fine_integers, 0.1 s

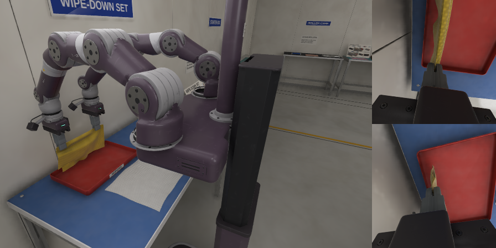R 573 -66 145, 0 0 -100, -100 4 0, 2. L 573 120 143, 1 0 -100, -100 5 -1, 3. Base. Camera -183 567 608, 36 -82 -44, -91 -42 2
57288,-6631,14545,-21742,22643,56,221,57277,11952,14277,-21653,22697,-104,297,0,0,0

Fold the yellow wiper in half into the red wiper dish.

55842,-6286,12128,-21845,22556,70,0,55732,12313,11854,-21707,22558,-15,566,-3,-2,0
